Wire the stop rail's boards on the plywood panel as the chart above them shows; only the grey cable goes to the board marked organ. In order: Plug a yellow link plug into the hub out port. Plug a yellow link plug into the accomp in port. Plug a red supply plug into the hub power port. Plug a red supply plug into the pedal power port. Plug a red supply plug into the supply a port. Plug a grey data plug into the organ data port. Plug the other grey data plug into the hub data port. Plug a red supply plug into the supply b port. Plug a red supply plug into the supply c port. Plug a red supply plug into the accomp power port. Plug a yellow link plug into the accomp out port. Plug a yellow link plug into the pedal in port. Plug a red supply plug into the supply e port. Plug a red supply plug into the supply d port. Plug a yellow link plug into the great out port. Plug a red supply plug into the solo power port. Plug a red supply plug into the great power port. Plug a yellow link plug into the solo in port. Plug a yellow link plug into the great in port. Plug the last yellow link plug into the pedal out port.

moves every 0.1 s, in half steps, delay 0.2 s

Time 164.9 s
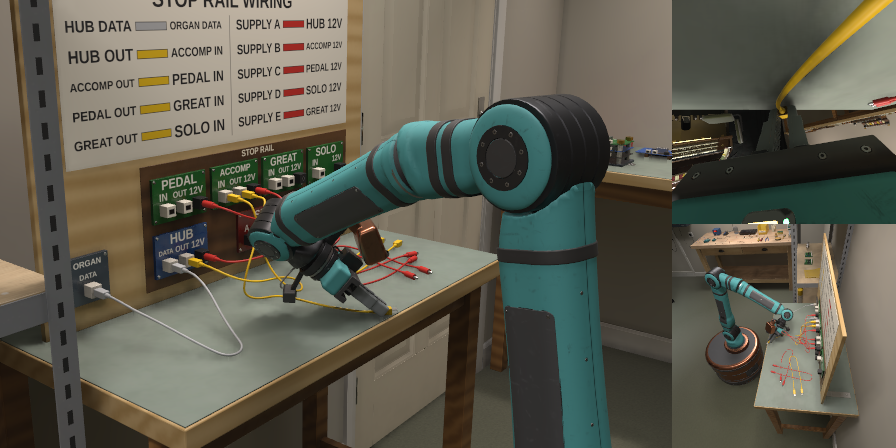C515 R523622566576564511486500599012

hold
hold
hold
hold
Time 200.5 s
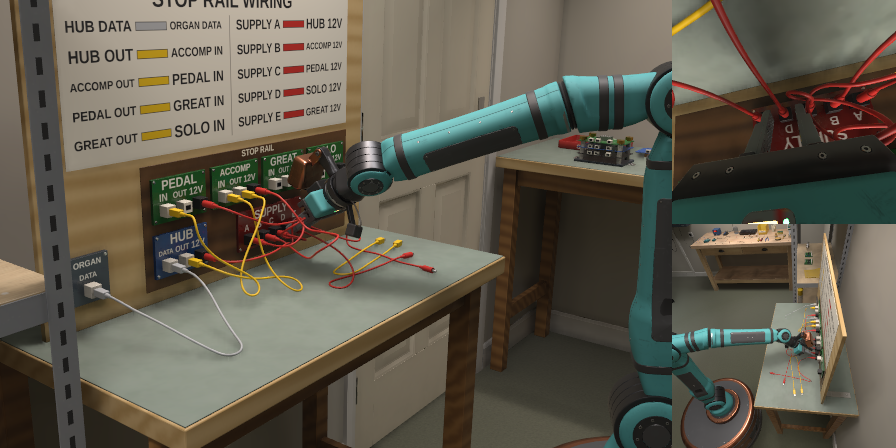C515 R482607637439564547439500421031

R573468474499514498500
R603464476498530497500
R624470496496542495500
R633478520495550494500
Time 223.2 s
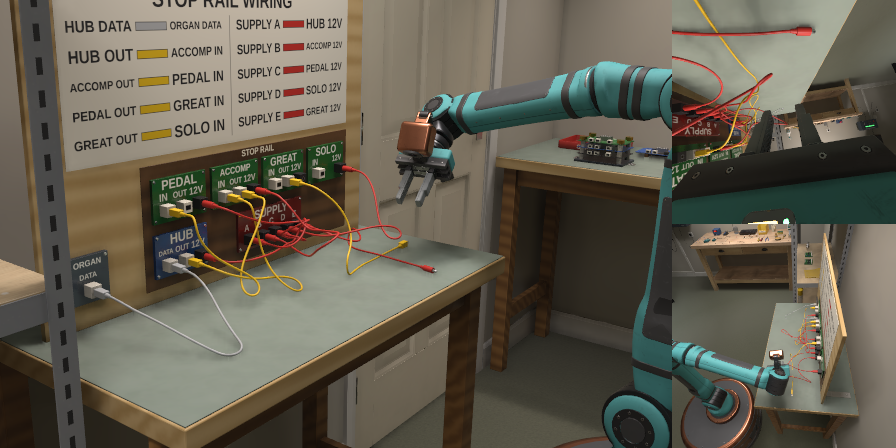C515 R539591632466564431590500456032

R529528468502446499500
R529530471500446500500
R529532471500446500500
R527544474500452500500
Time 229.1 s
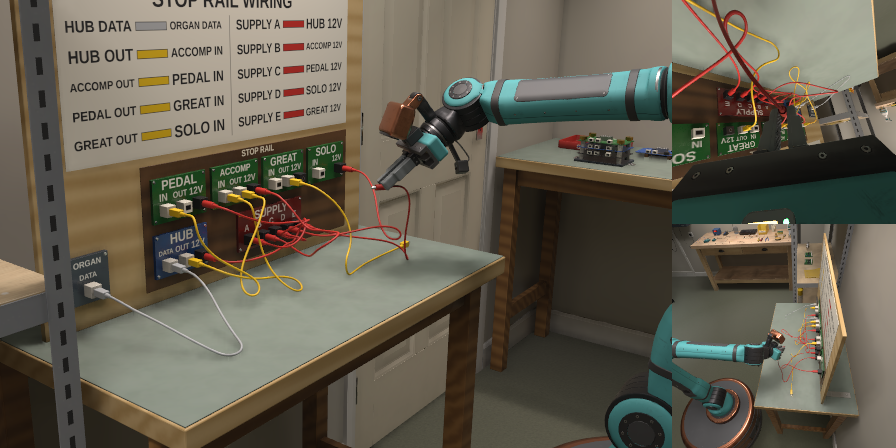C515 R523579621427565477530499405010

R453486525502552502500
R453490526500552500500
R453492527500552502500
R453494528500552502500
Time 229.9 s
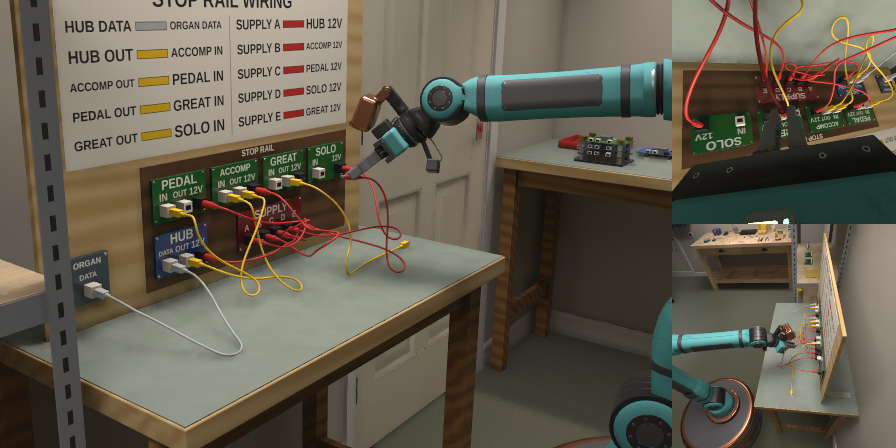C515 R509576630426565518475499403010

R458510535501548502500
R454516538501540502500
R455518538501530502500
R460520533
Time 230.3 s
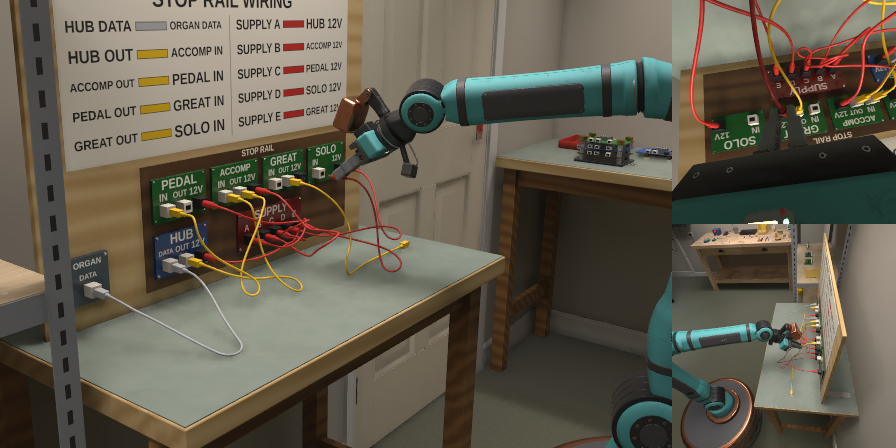C515 R502578634433564538450499413010

R470516524
R484508515
hold
hold
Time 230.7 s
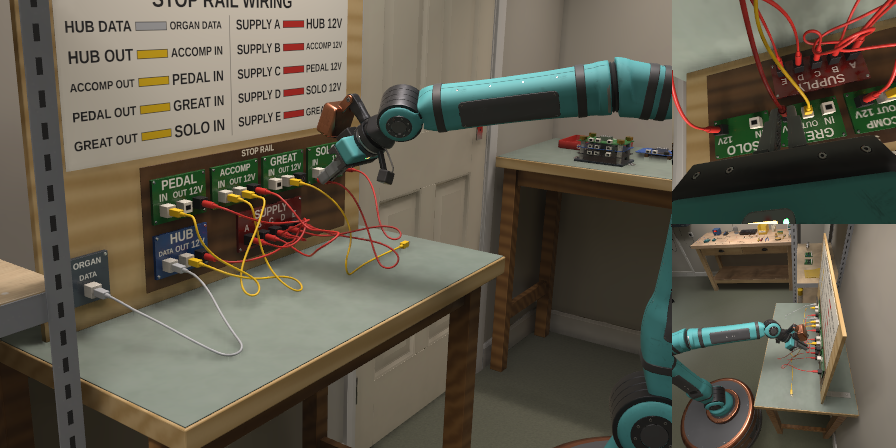C515 R495581640438564546440499420010

hold
hold
R490496507500496500500
R481496515500494500500
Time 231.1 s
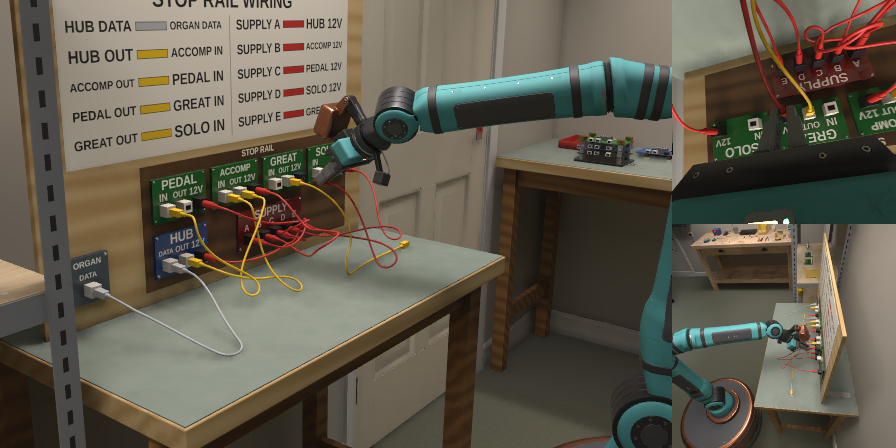C515 R494582641439564546439499420010

R476496518
R479498518
R485498513
R488498511
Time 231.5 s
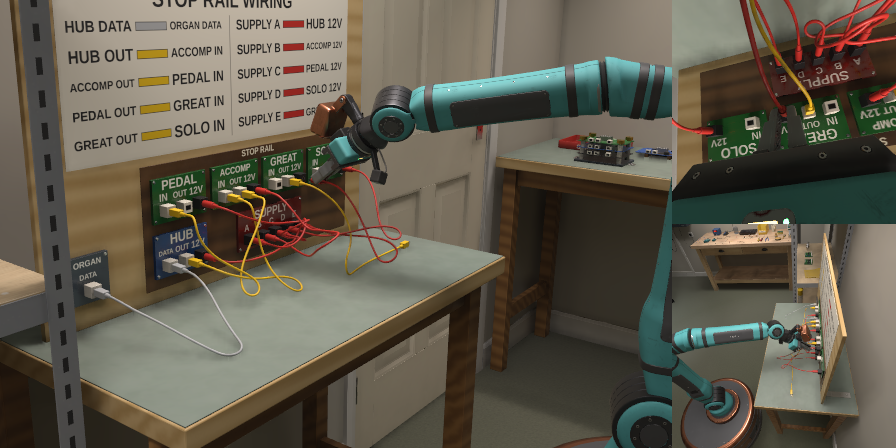C515 R492581642438564545441499419010

R490496510
R489498508
R489498508
R487498509501500502500
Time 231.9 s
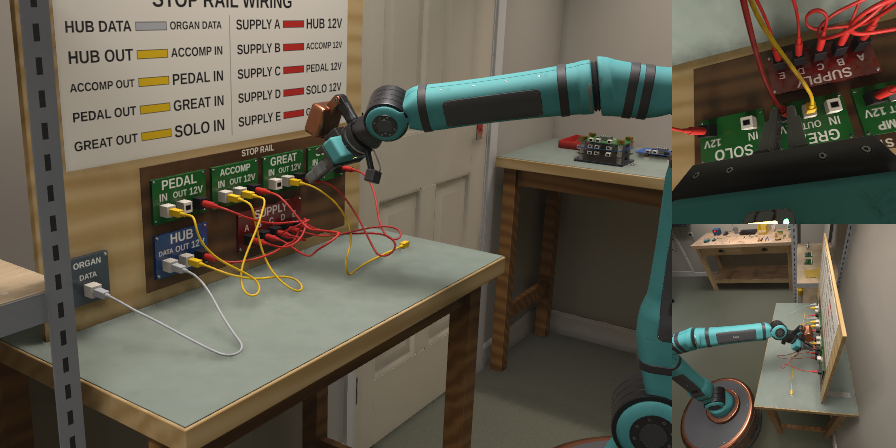C515 R489581644437564545442499419010

R487500509
R485500511504498505500
R484500512
R484500512
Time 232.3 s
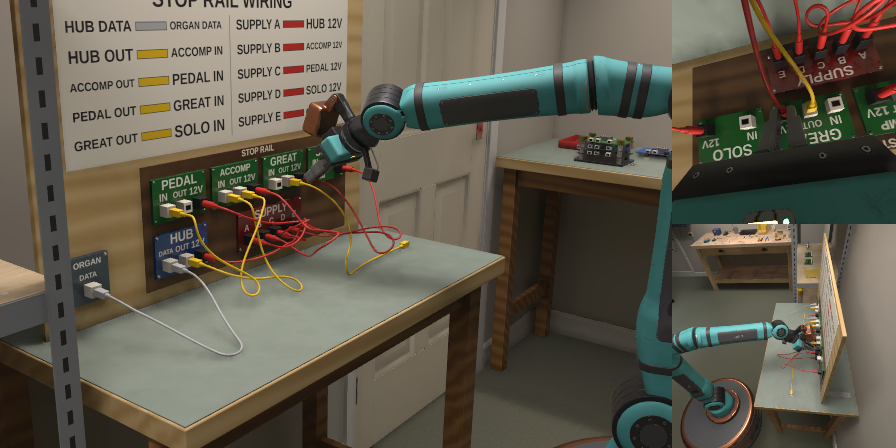C515 R489581645438565545441500419010

hold
hold
R497500502501500502500
R503498498500500500500
hold
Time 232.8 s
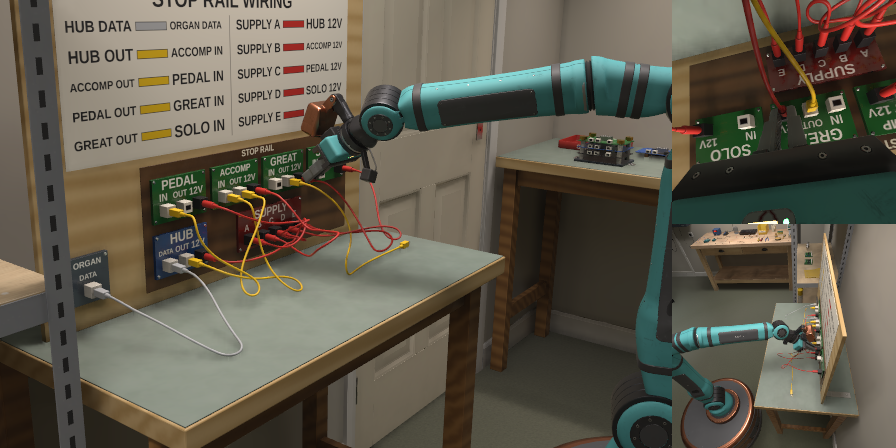C515 R488581646438564545442500419010

R503498498
R503498498
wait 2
R503498498498500501522
hold
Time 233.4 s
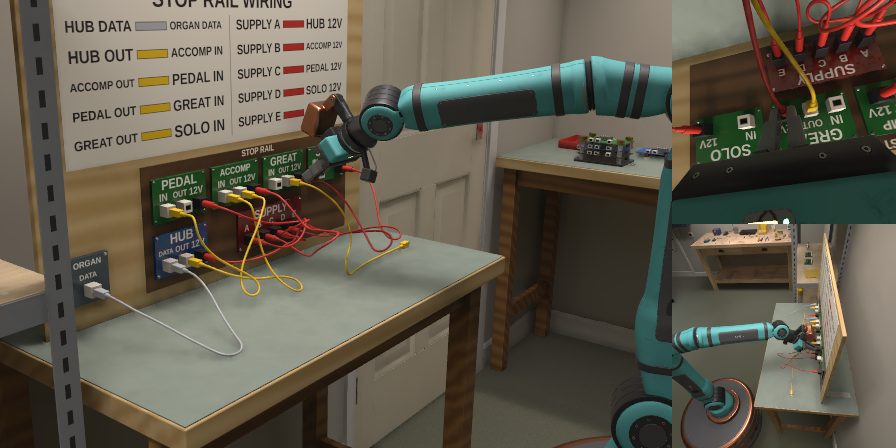C515 R488581646438564545441500419010

hold
hold
R511492495
R528484484
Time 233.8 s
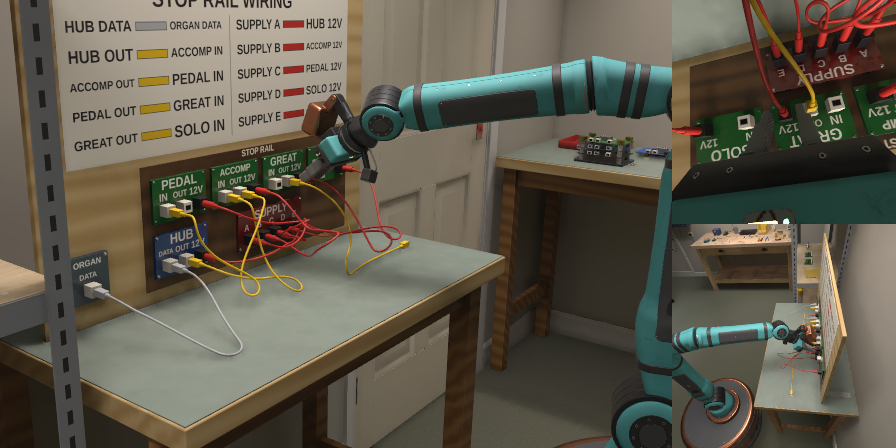C515 R488581646437564545441499419032

R556474472500506500500
R589466460500516500500
R618466458502524499500
R640472466502532499500
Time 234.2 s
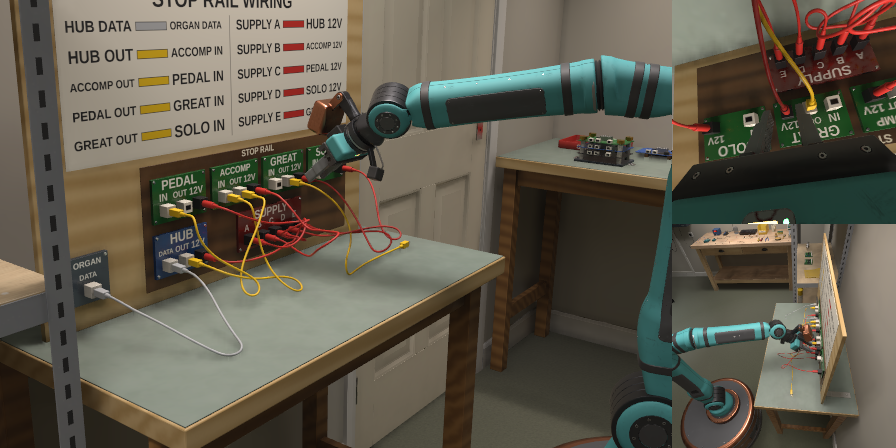C515 R492580643438564545440499420032

R650488491502536499500
R652506520500538500500
R645524548500540500500
R637540569499540499500
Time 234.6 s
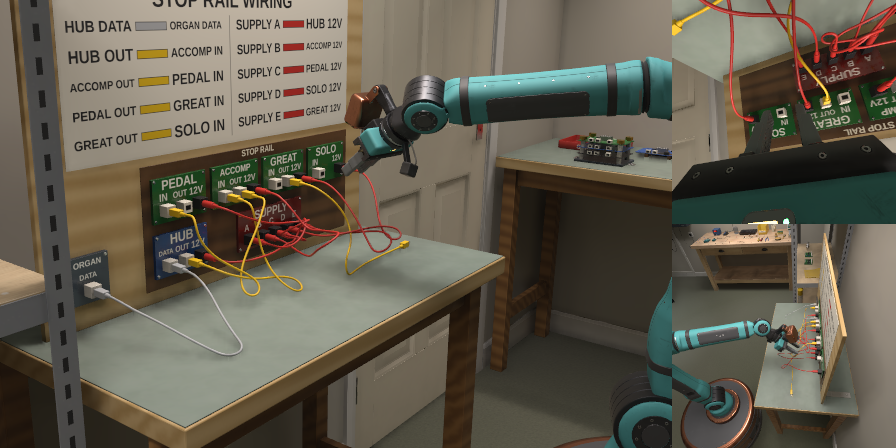C515 R513576639446564555428500430032

R626556584500540497500
R612572591500540497500
R586592591501540498500
R555610587500540500500
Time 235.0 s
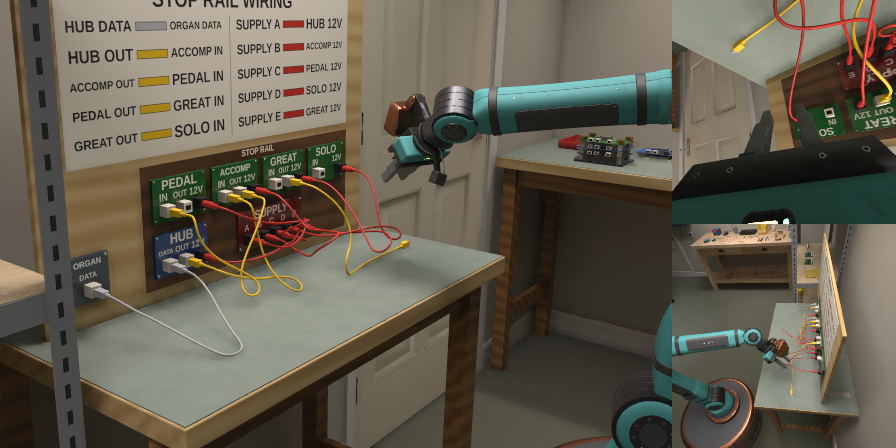C515 R534582649459564565416499446032

R526620575500538500500
R500618562501534498500
R488602547501526498500
R484578533
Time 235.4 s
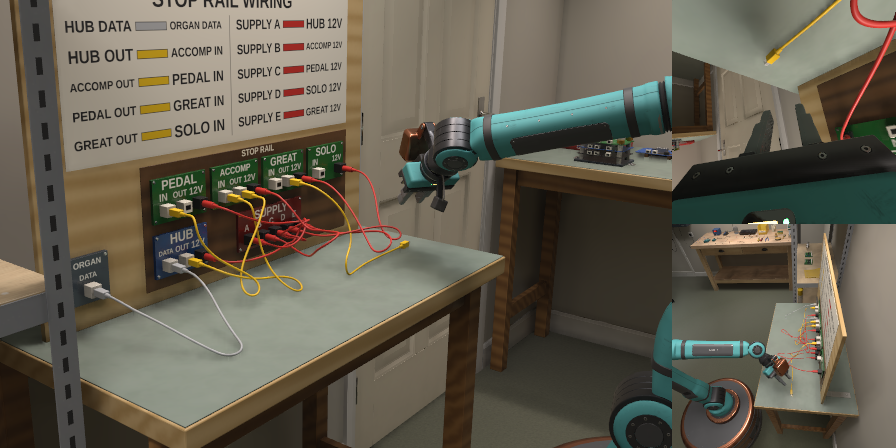C515 R542599662473564572406499465032

R488552519
hold
R497512503
hold
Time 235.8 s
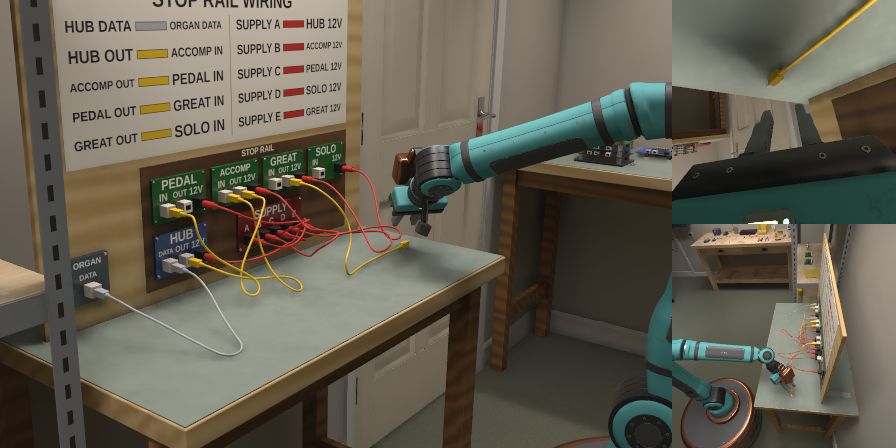C515 R540611667479564574404500473032

hold
hold
R503514497500502500515
R505530495500504500500
R505546495
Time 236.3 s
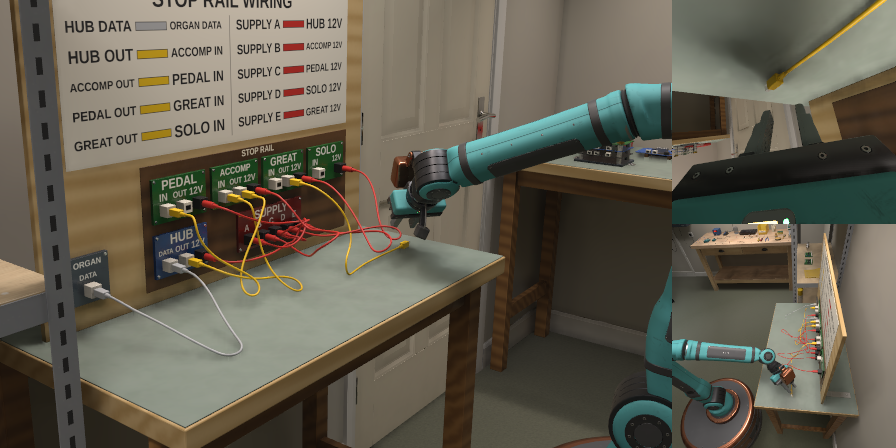C515 R539612667480564574404500473032

R505550495500504500500
R505546497
R503536497
hold
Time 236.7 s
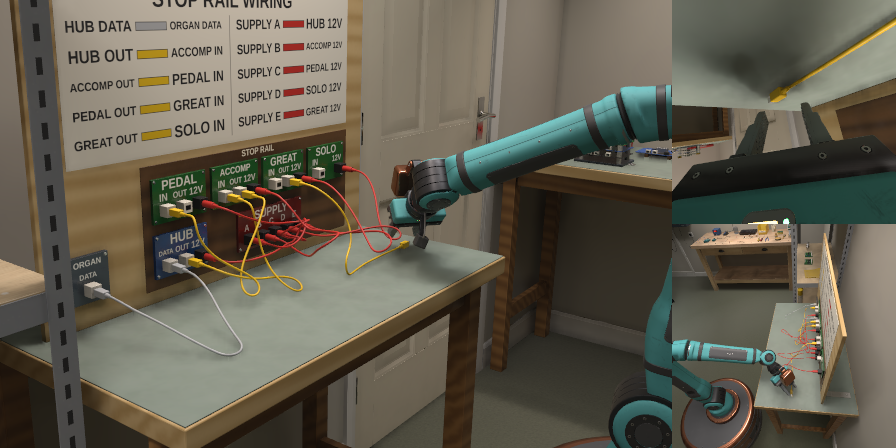C515 R540618667481564574403500475047

R502510499
hold
hold
hold
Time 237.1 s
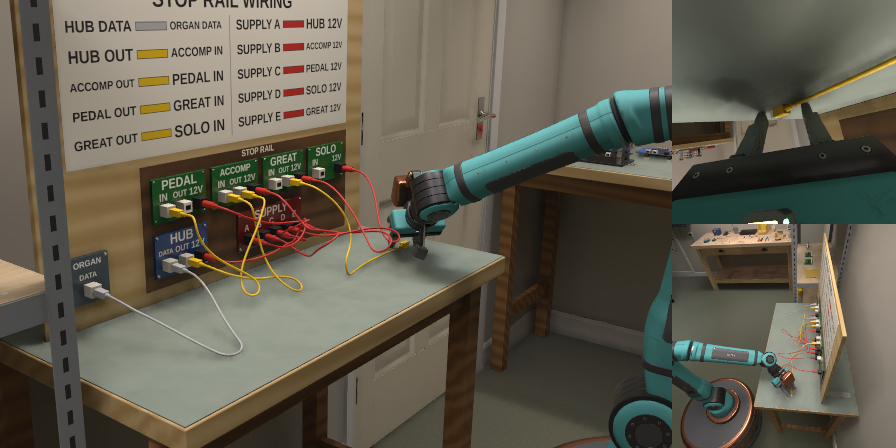C515 R540622667482564574403500476047

R502498499500500500460
R502498499500500500460
R502498499500500500460
R502498500500500500474
hold
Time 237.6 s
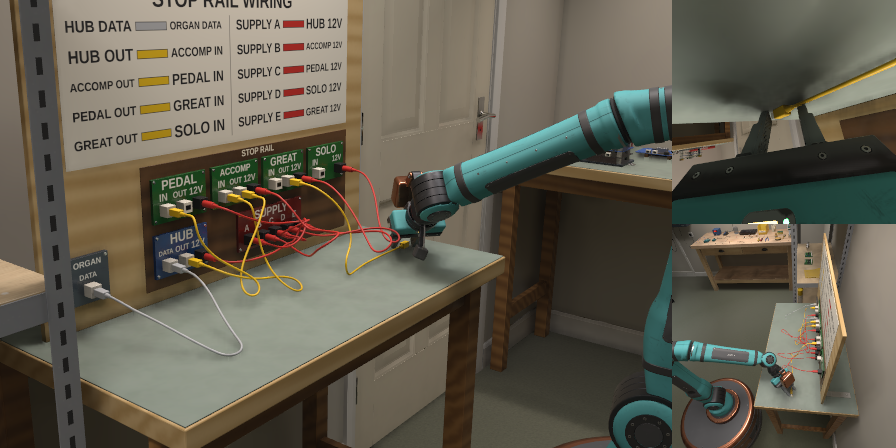C515 R540623667482564574403500476026

hold
R500496498
R500490498
R500482498
R502476499
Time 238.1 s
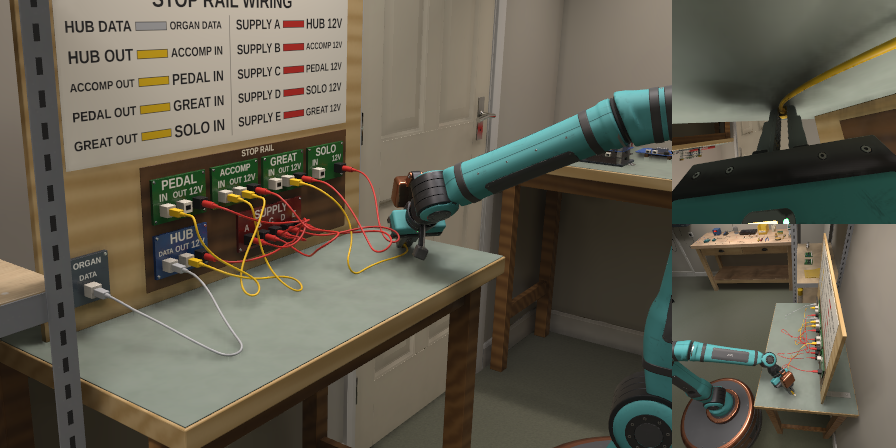C515 R540623667482564574403500476011

R502474499
R502480500
hold
hold
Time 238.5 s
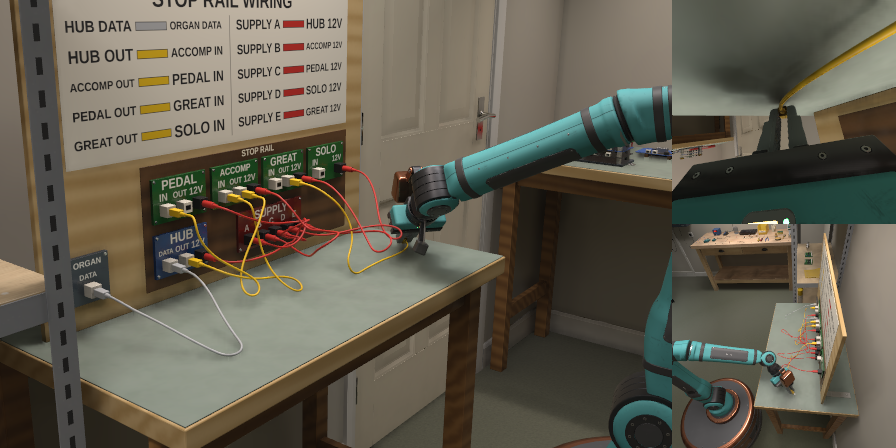C515 R540620667482564574403500476011

hold
hold
R507476498
R512454495
R519418488500496502500
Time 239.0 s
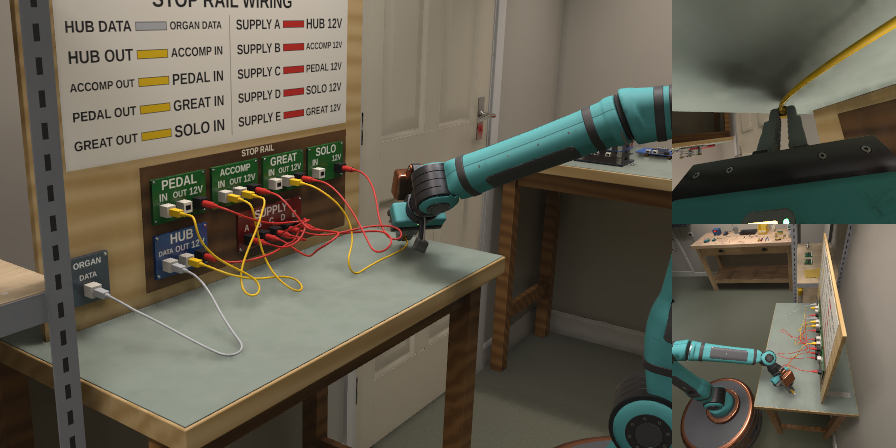C515 R540619667482564574403501476011

R524390479500488500500
R520368468500474500500
R515358459499462502500
R506370452496458507500
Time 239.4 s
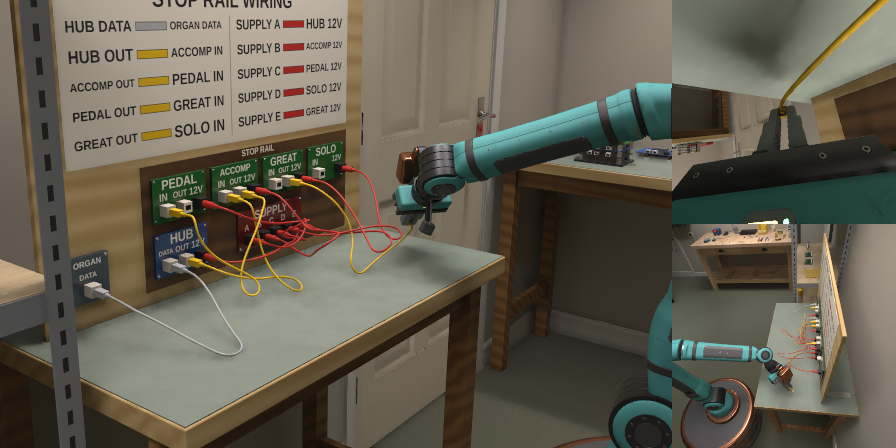C515 R542607665479564574404500473011

R501388451491460514500
R493418456480468522500
R489440463471476528500
R483456468464482533500
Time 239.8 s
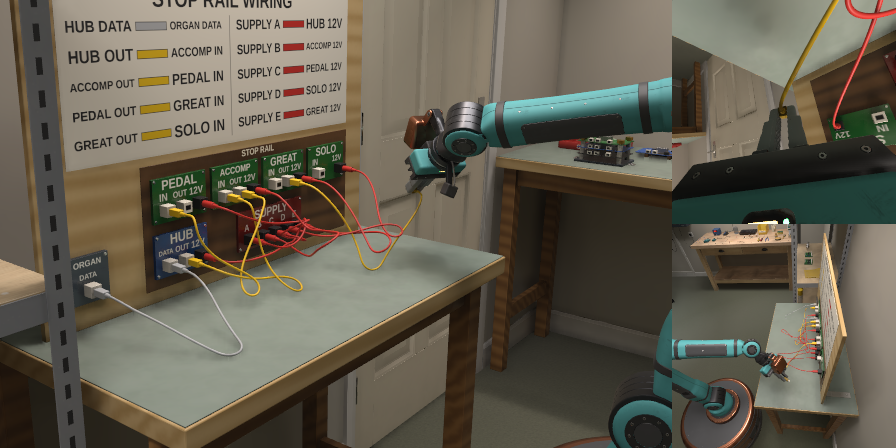C515 R543588658463565566412496454011

R480462470461486535500
R476468471462486535500
R470470472462488538500
R466474475463488538500
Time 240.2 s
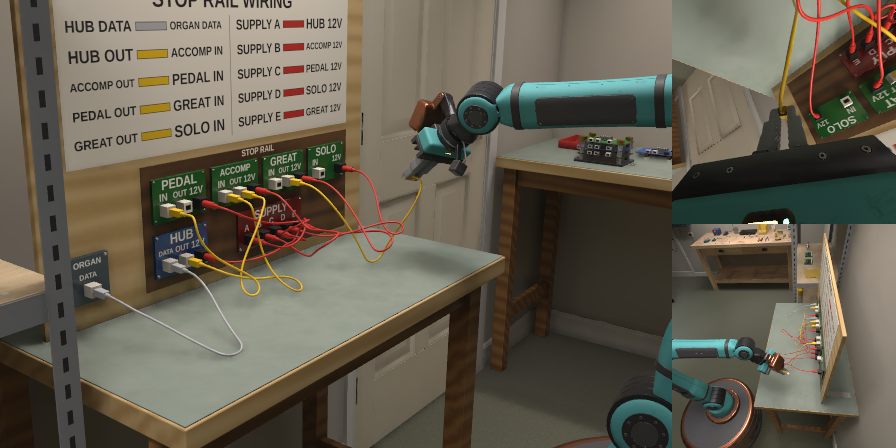C515 R540581653446569549419473448011

R462476477462488539500
R460482480463488540500
R459486482463488540500
R458488483464490541500
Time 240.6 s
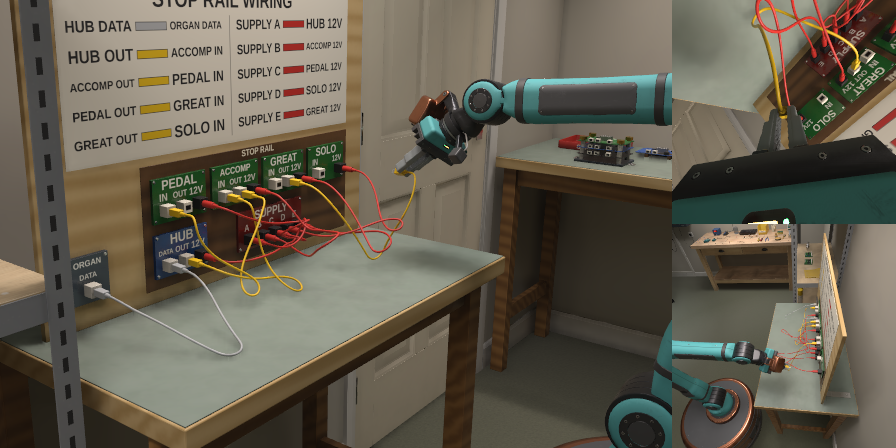C515 R535578649430564531430448451011

R458490487464490540500
R458492489464492543500
R459496492464492543500
R459496495465494544500
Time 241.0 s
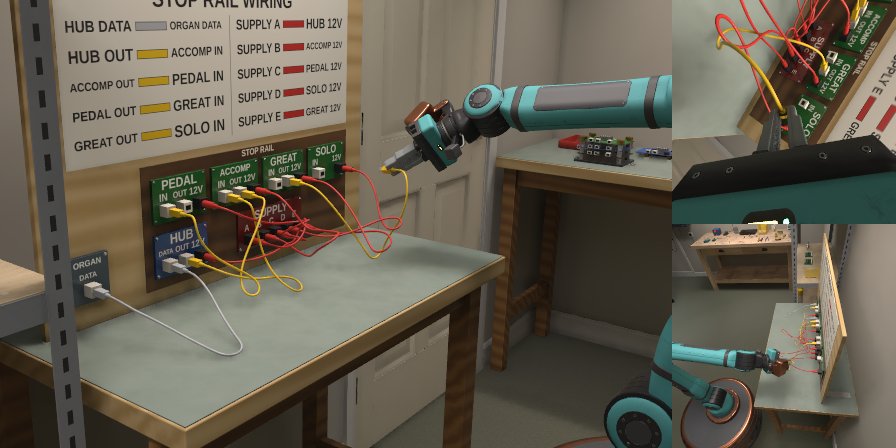C515 R528577647417553515446426460011

R461498498465494544500
R463500500465496544500
R465502503465496543500
R466504505465498543500
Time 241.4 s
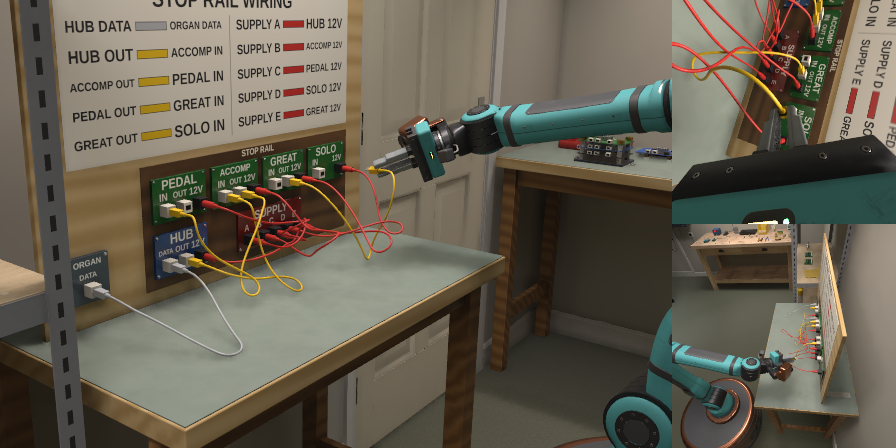C515 R522577646406535504466410474011

R467506508468498543500
R466510512472500539500
R464516516476500534500
R466522517484500523500
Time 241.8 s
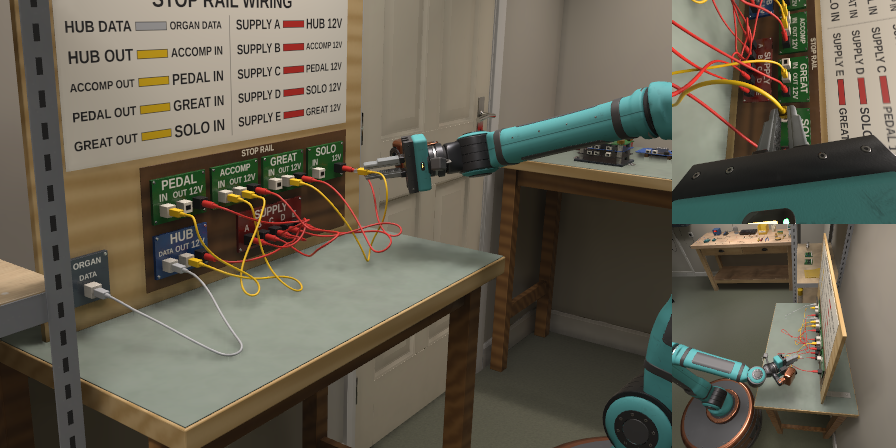C515 R516578646401513498487401491011

R469524517
R479516510
R490508506
hold
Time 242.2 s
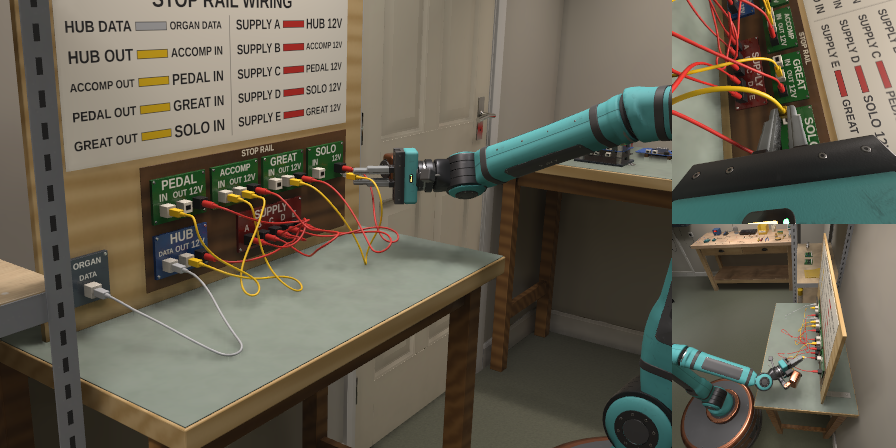C515 R510581649400501497499400499011

hold
hold
E507501
E526501
E555501
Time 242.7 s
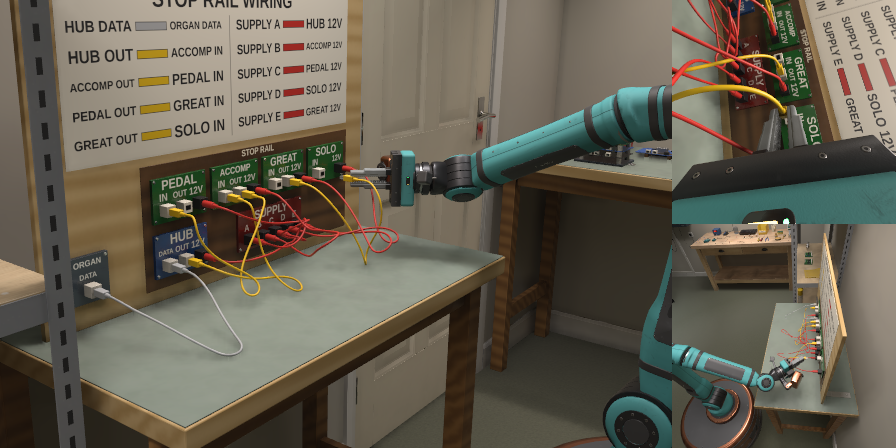C515 R510582650400501497499400499011

E587500
E617500
E641500
E655500
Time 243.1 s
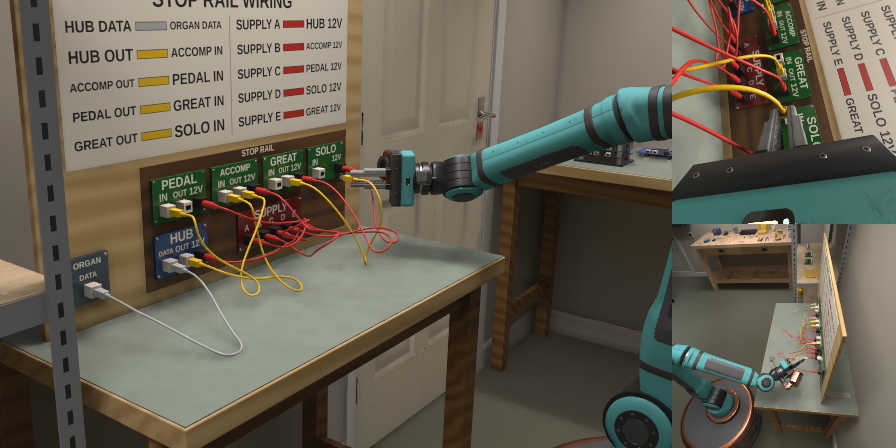C515 R510582650400501497499400499011

E659500
E653500
E638500
E613500
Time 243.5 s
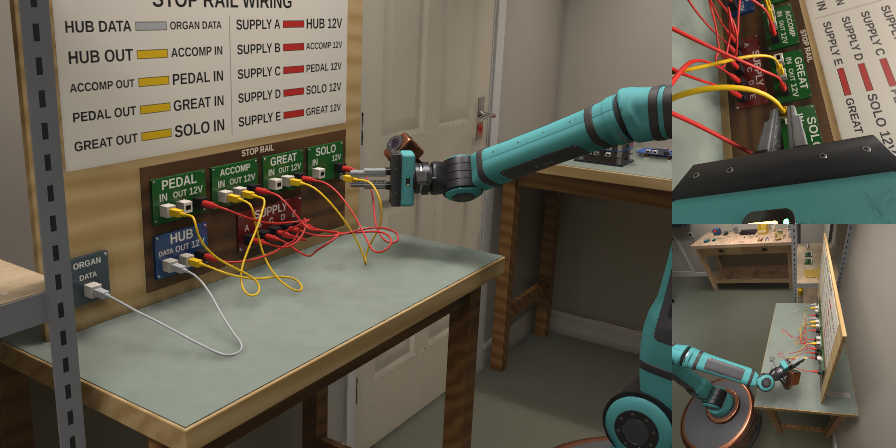C515 R510582650400501497499400499011

E581500
hold
hold
hold
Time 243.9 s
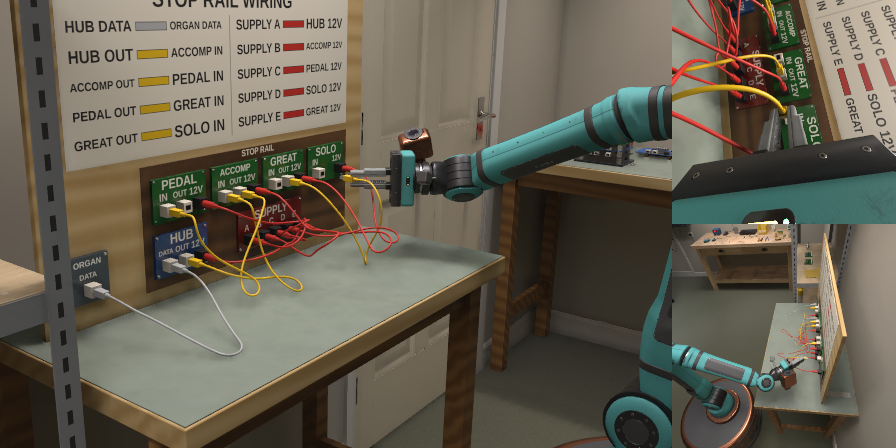C515 R510582650400501497499400499011

hold
hold
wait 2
R486496512498500500500
R469496525
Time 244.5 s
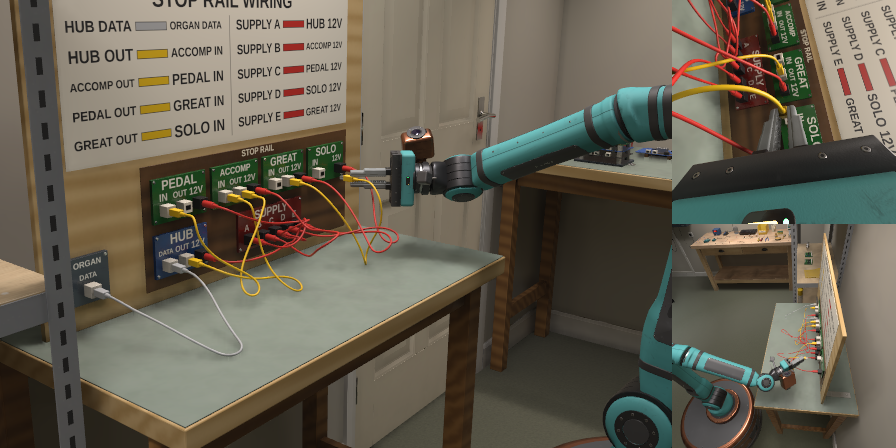C515 R510582650400501497499400499011

R455498535
R455498535
R463498529
R473496521
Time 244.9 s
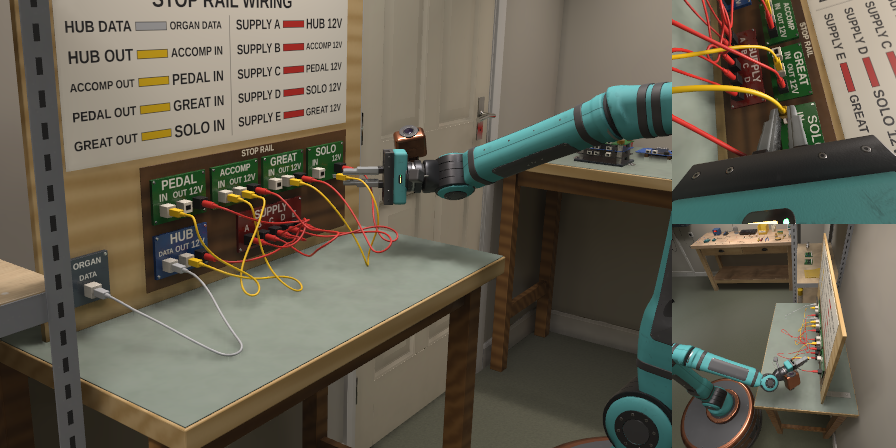C515 R505582653400501497499400500011

R479496515
R484496511
R486496512
R488498510
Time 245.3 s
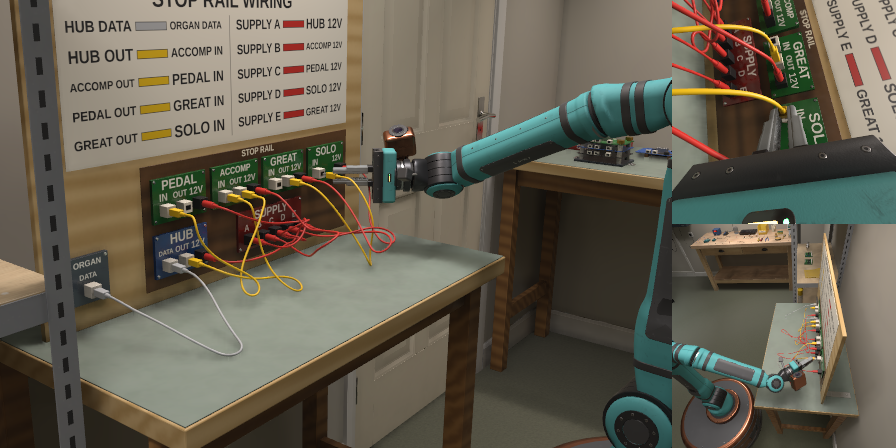C515 R500582657400501497499400500011

R486498512500502500500
R486498511500504500500
R484498511
R484498511500506500500
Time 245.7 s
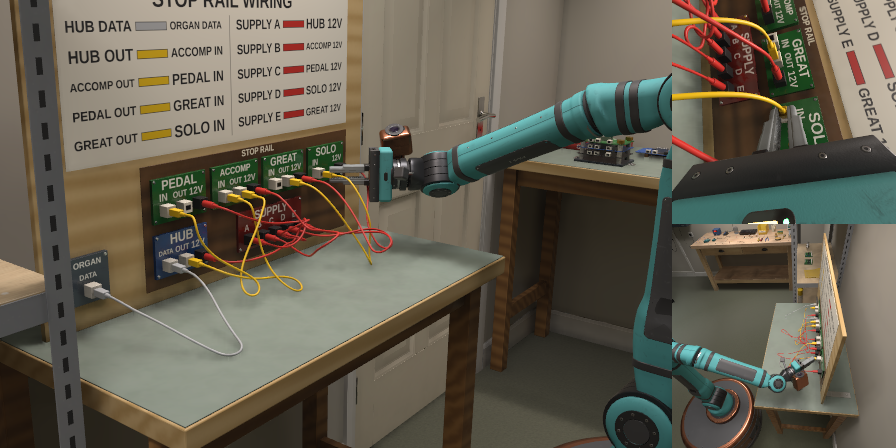C515 R498582658400501496499400500011

hold
R490498506
R498498502500502500500
R504498496500500500500
